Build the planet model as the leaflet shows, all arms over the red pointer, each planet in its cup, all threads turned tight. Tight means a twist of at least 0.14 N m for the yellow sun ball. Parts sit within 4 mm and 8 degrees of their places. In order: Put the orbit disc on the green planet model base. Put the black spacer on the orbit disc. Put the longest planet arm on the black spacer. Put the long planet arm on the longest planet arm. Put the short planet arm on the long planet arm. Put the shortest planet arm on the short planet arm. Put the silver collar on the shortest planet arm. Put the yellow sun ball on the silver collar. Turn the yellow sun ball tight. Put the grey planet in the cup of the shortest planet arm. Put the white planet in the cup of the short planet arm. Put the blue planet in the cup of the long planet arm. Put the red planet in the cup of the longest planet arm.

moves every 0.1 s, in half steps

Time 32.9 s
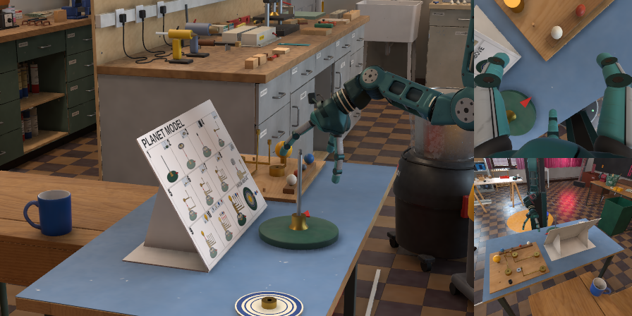C516 R552631720475594525597525505148t500416653i573542653m427542653e629586660

hold
R493490495502496502500t500506500i495497500m505497500
R482472489507488503500t500512500i490494500m510494500
R464464478509480507500t500511500i490494500m510494500
R446464468511472508500t500509500i491495500m509495500
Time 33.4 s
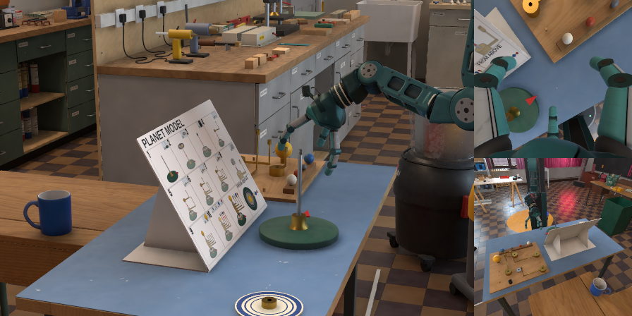C516 R546625717468591526595528517128t500428653i563536653m437536653e629586660

R437470460513468508500t500506500i491495500m509495500
R434478456513466508500t500505500i491495500m509495500
R431482452512466510500t500505500i491495500m509495500
R433486450512466510500t500507500i491495500m509495500
R436488446511466508500t500508500i490495500m509495500
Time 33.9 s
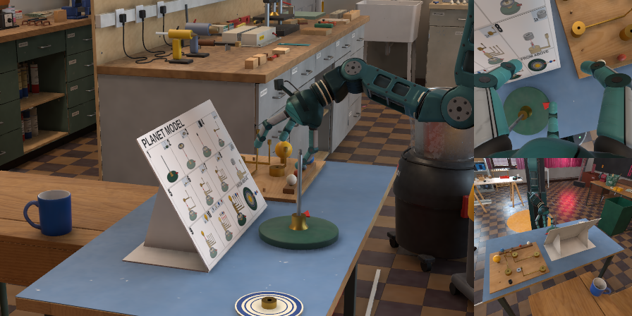C516 R529620705455585526583530547105t500436653i551529653m449529653e624585662

R436490442510466509500t500508500i490494500m510494500
R437492435510464509500t500508500i490494500m510494500
R440494433510464509500t500508500i490494500m510494500
R443496426509466507500t500508500i490494500m510494500
R447496422509466507500t500508500i489494500m511494500
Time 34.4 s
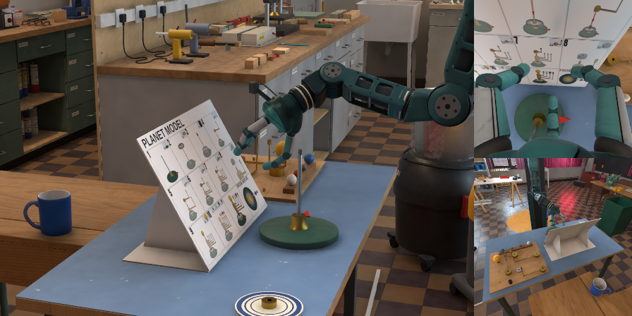C516 R510618684441579516559529576071t500450653i535520653m465520653e616584664

R454498418509464507500t500511500i489494500m511494500
R460500415509464505500t500512500i495497500m505497500
R465500410509464503500t500513500i495497500m505497500
R473502407511464502500t500513500
R480504404511464502500t500505499i492495498m508495498
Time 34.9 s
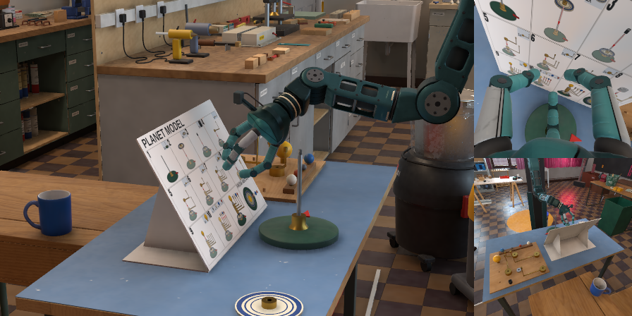C516 R501617662435576504532523592046t500466653i526515653m474515653e608582662

R488506403510464500500t500514495i480488491m520488491
R496504403510466498500t500504499i496498499m504498499
R504506402512466498500t500501501i506503502m495503502
R510508403514466498500
R515510406514466498500
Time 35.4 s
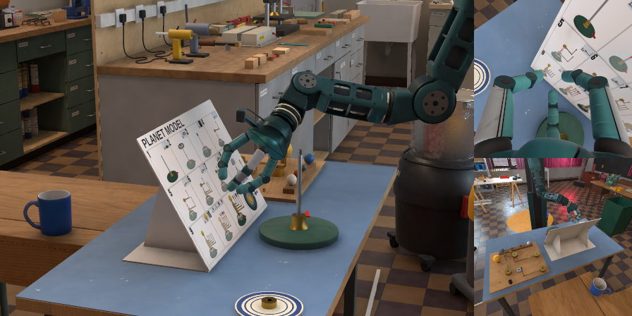C516 R502620632437577491497510599037t500472652i523513652m477513652e604581657

R521512407514466498500
R527512406516466497500
R532512410516466499500
R536514411516468499500
R539516415518468499500
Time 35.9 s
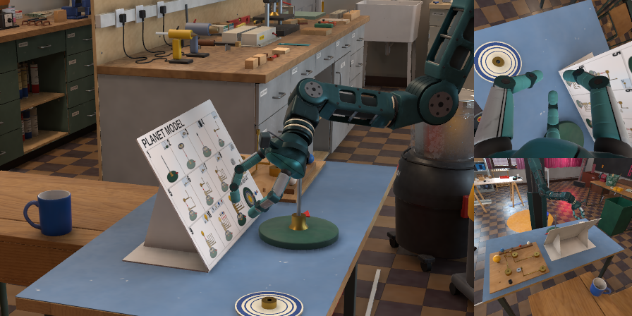C516 R510624607442580484467494594039t500472652i524514653m476514653e602580650

R541518416518468501500
R543520418519468503500
R545524418519468503500
R540526422519470503500
R533532430517474503500
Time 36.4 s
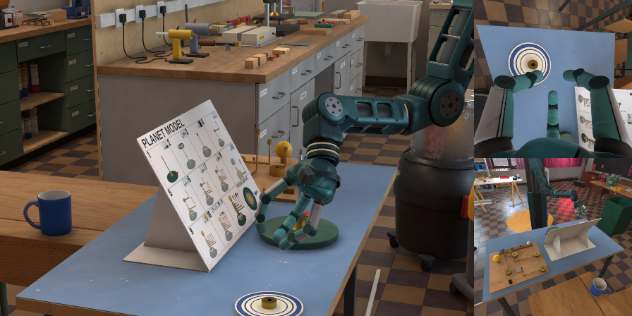C516 R521629587444581483444478580039t500472652i525514653m476514653e602579641

R520532446513480504500
R508528464509488503500
R501516482504494501500
hold
R500500500
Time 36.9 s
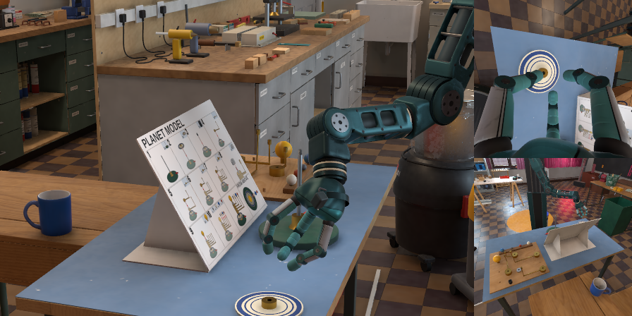C516 R524635578444581483436471571039t500472652i525514653m476514653e600577636

R500500502500500500500
hold
R500506500
R500520500e500518500
R498532500e500536500
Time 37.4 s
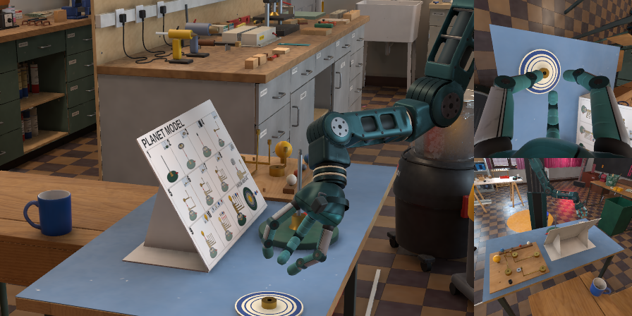C516 R524637578444581483436471571039t500472652i525514653m476514653e600578636

R500538500e500544500
R500532500e500538500
R500520500e500524500
hold
hold
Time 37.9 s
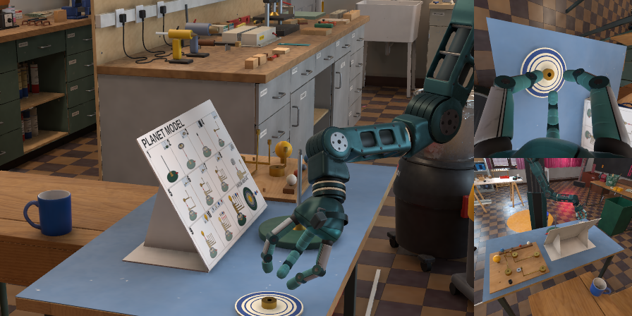C516 R523644579444581483436471571039t500472652i525514653m476514653e600586636

hold
hold
R488518500
R476536500
R473540498
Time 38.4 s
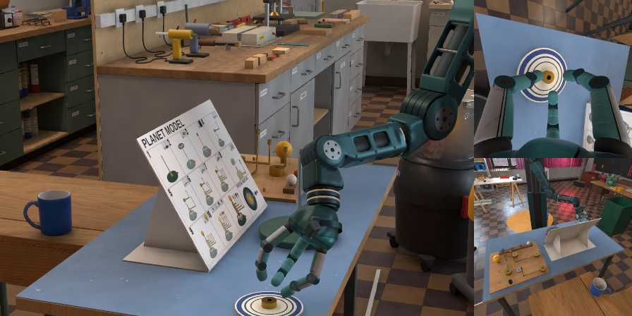C516 R520649578444581483436471571039t500472652i525514653m476514653e597584635

R477534498
R483530497
R488524498
R492512499
R498504500
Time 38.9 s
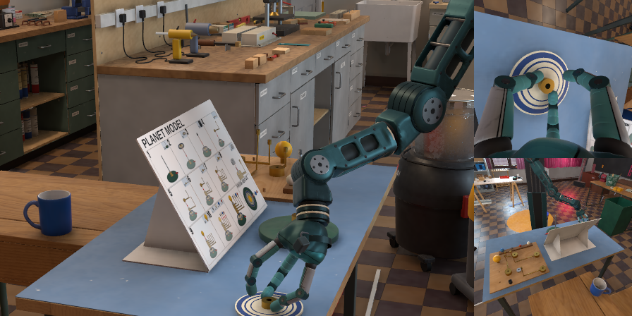C516 R516655578444581483436471571039t500473652i525514653m476514653e591580631

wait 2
Rt500504501i495497500m505497500
R500506500t500510501i490494500m510494500
Rt500512500i489494500m511494500
Rm502499500
Rt500503498i498499498m505497497
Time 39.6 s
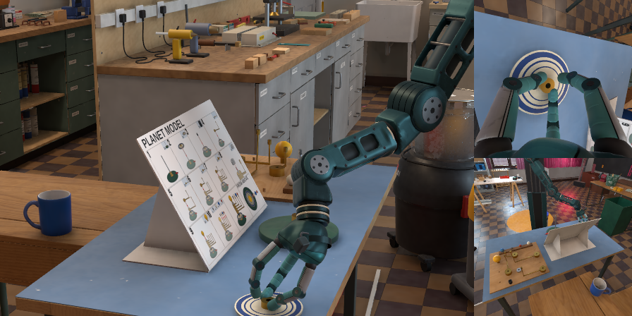C516 R516655578444581483436471571025t500479654i516509653m480511654e590580631

Rt500506495i496498496m509495494
Rt500505496
Ri498499498
R502502502
hold
R502498500
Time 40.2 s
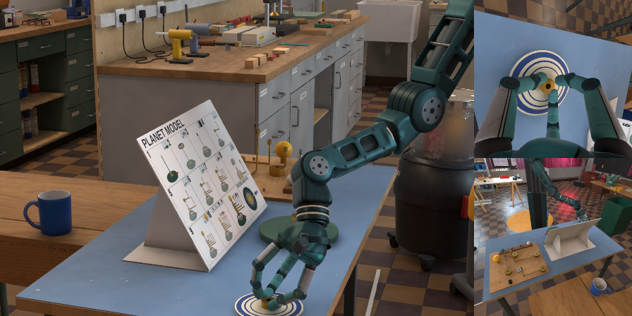C516 R516655578444581483436471571021t500479652i511507649m480511652e590580631

R502488500
R500478500
R500470500500500502500t500505498i502501500m507496497
R500468502t500503499i504502502m505498499
R500470500i503502501m505497498
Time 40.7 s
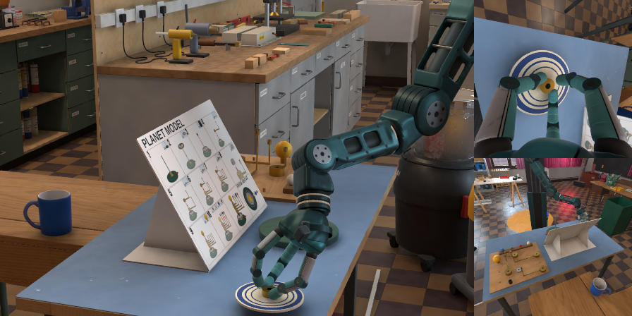C516 R516649578443581483436470571024t500478652i514508650m480512653e593582633

R500480500t500505498i501501500m507496497
R500490500i499499500
Rt500506497i498499499m508495496
Ri498499499m509495496
Ri498499499
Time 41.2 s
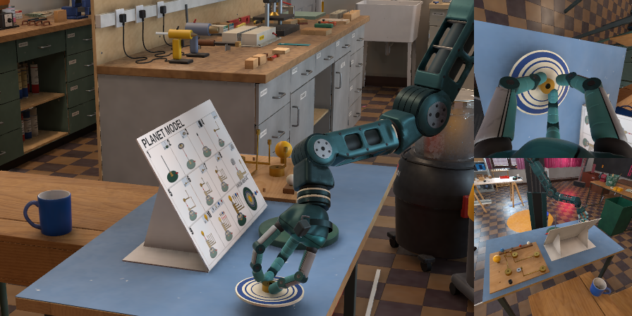C516 R516647578443581483436470571022t500479652i513507649m480511652e594582633

R501488504t500506498
R500468512500504500500
R501446530500512500500
R504432550500518500500
R509426565500522500500
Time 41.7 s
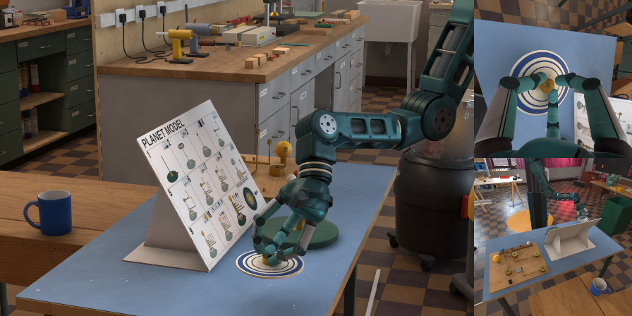C516 R517635586442581489444470577022t500478652i512507649m481511652e598585637

R509426578500526500500
R510430584500528500500
R512436585500528500500
R515440589500530498500
R515442591502532500500
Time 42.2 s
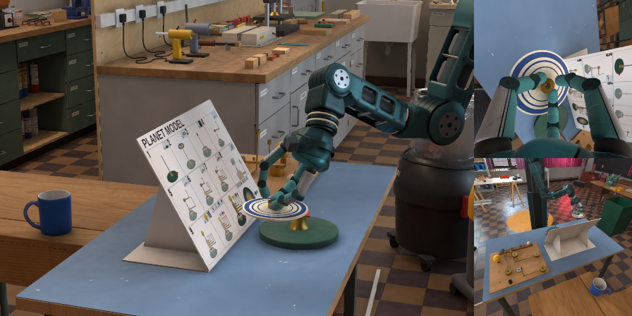C516 R520617610441581503465471589022t500478652i512507649m481511652e604590645

R515444593502532500500
R519446592500532500500
R520450594500534500500
R522454596502536498500
R524456597502536498500
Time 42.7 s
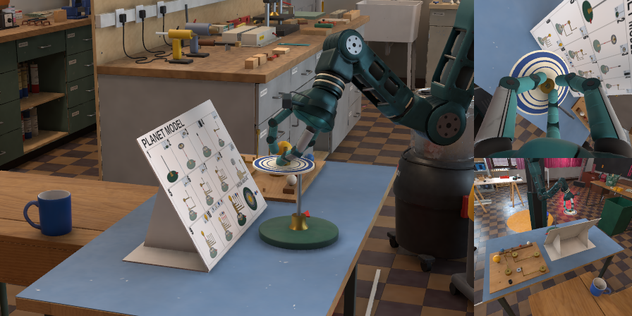C516 R525603636446581521494471596022t500478652i512507649m481511652e607591650

R526460597502536500500
R528468597500538500500
R530476596500540500500
R529490590502538500500
R527508581502534500500
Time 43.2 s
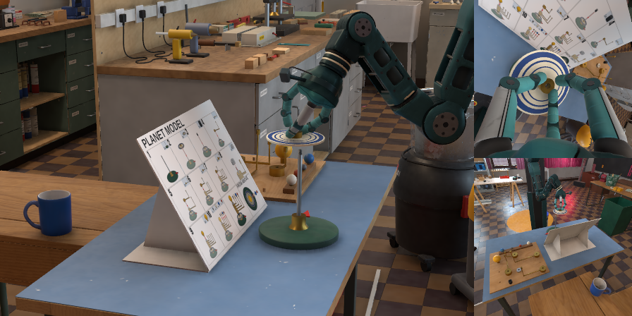C516 R533597662456581538527471592022t500478652i512507649m481511652e609592656

R520522562502526500500
R512528535502516500500t500507497m507495497
R506524513500510500500
R503512504500504500500
hold
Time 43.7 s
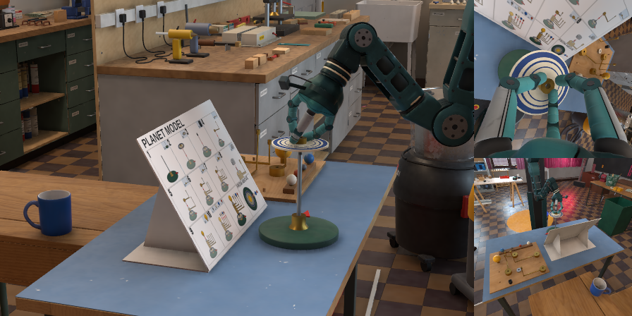C516 R536602669461581543537471588022t500479652i512507649m480511652e615593657

hold
R500506500
R500512500
R500512500500500498500
R502512500
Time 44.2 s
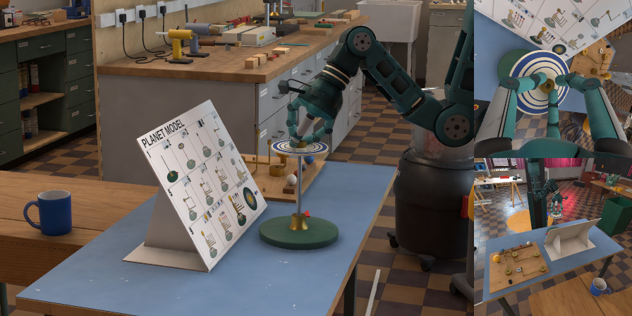C516 R536604669461582543537471588022t500479652i512507649m480511652e616594657

R500512500
R500512500
hold
hold
hold
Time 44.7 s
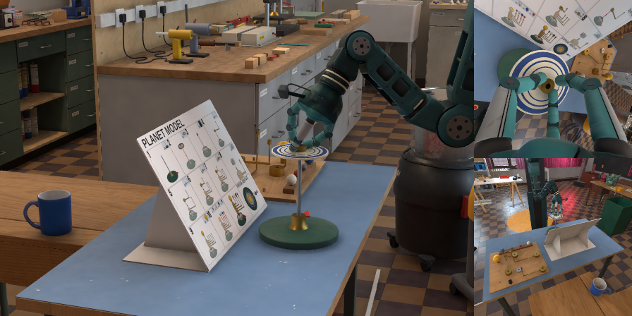C516 R536607669462582543537471588022t500479652i512507649m480511652e617594657

R500520500
R500542500t500505498i501501501m507495497
R502556500m506495497
R500560498498498502500m506495497
R500556500493498507500m506495497
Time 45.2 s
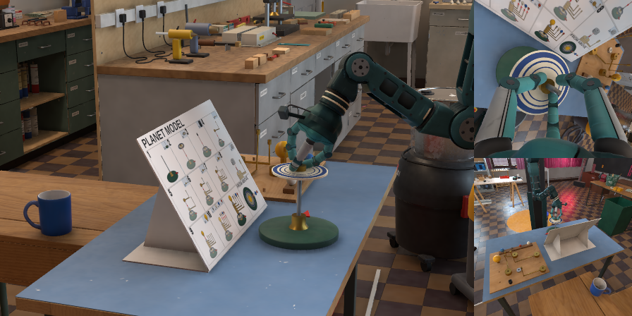C516 R536619669461582542537472589022t500479652i512507650m480512652e624595657

R502548502490500514500m506495497
R505544503488500514500
R502544502490500512500
R500546500
R500548500i501501500m505496498
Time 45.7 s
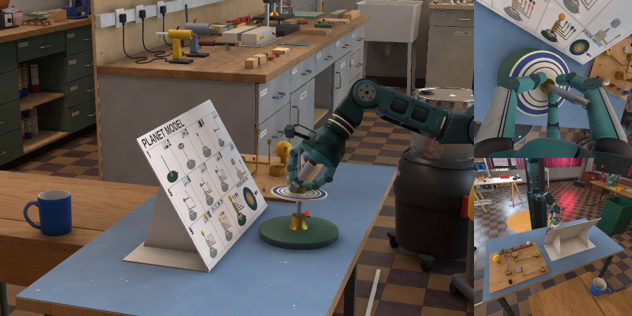C516 R536631669453581536539482590023t500478652i513507650m481511652e634595656

R500548500m505496498
R500552498t500505498m504497499
R500546498m504497499
R500536498
R500520498
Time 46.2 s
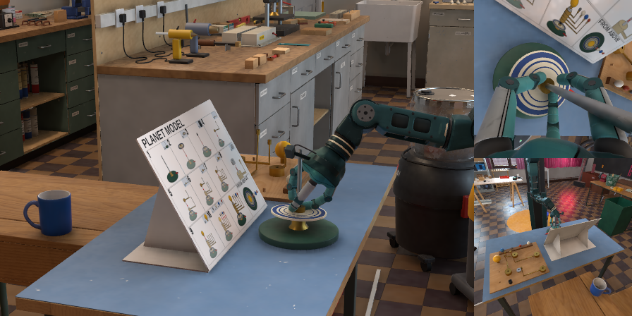C516 R537642670453581536539483590024t500478652i514508650m481511652e636595656

R498508498i499499499m503497499
hold
hold
R498506498t500503499i500499500m501499500
R498508498t500499500i501500501m501500500
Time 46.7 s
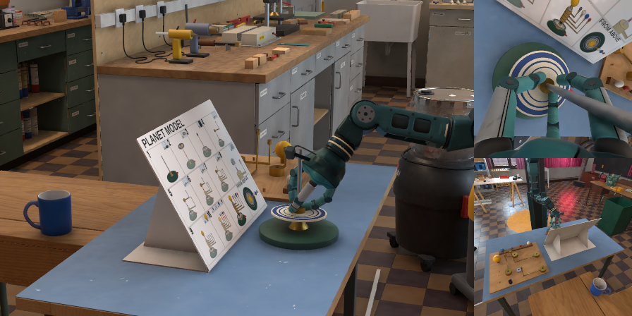C516 R537642670453581536539483590023t500477652i513508649m481511651e636595656

Ri501501501m499500500
R498506500t500499500i502501501m498501500
Rt500499499i503502500m497502500
Rt500498500i503502500m496502501
Rt500495500i508504501m493504502
Rt500496500i510506502m491505502
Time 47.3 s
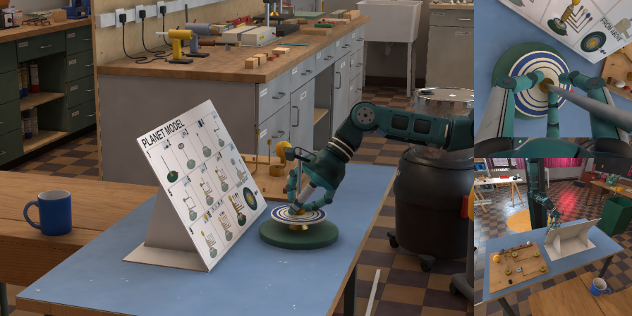C516 R537643670453581536539483590030t500473653i518510650m481511651e636595656

Ri510506502m489506502
R500498498t500502500i507504502m490506503
R500482498i502501501m493504503
R500462500t500502499i498499499m499500501
R498438500t500504498i492496498m508496498
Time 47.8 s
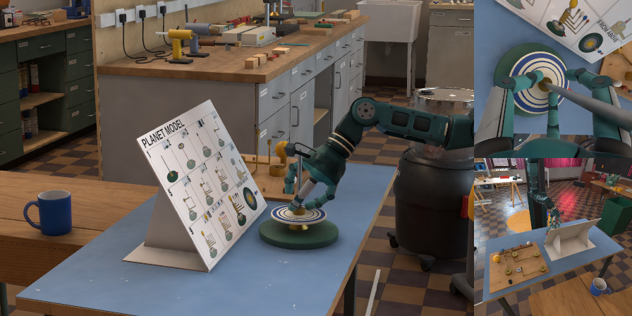C516 R537639670453581536539483590042t500473652i526515652m474515653e636595656

R498420500
R498408500t500503499
R498404500t500497502i502501502m497502502
R498404500t500497502i503502502m495503502
R500408500
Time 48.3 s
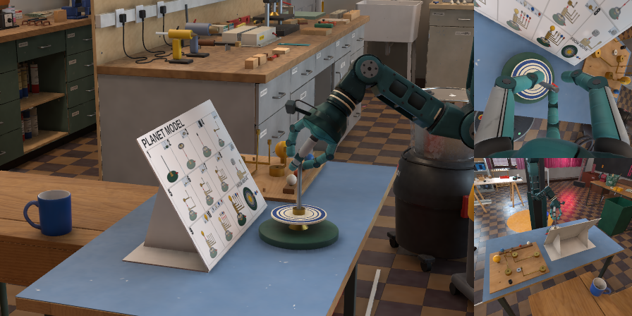C516 R536615669453581536539483590035t500474652i522513652m479512652e629595657

R500418500
R500432500
R500450500
R500466500
R500482500
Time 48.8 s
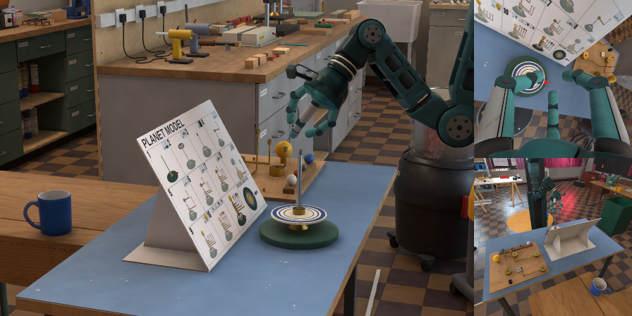C516 R537598669453581536539482590037t500473653i523513653m476514652e618594658

hold
hold
hold
B500500497
B500500488
B500500475
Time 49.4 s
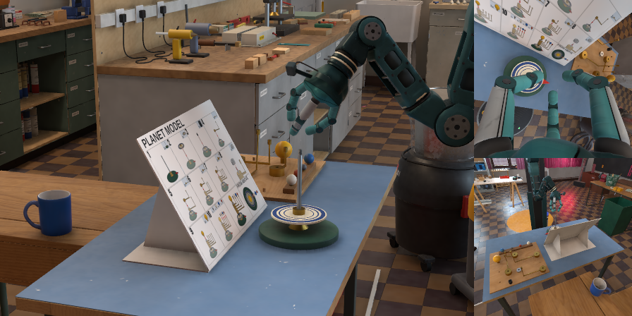C516 R537598670454581536540482590037t500473653i523513653m476514652e617594659

R501500504 B500500462
B500500451
B500500442
B500500434
B500500429
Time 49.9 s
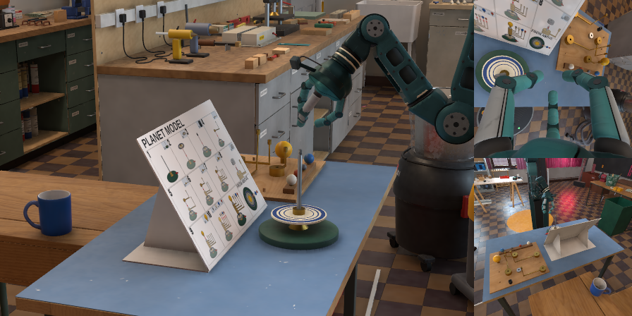C516 R544598692462581545557482580037t500473653i523513653m476514652e621594665

B500500426
R501500502 B500500425
B500500426
B500500429
B500500435
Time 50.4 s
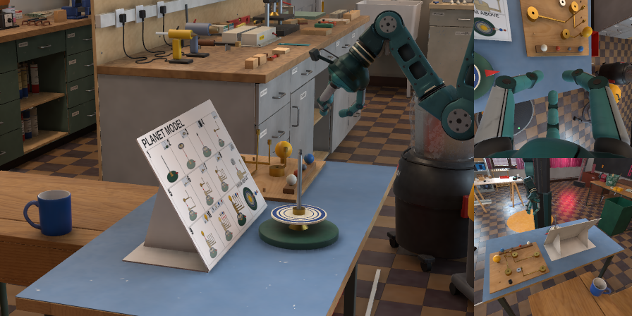C516 R560598717474581553575482563037t500473653i523513653m476514652e628594671

B500500444
R499500498 B500500453
B500500464
R499500499 B500500476
B500500490
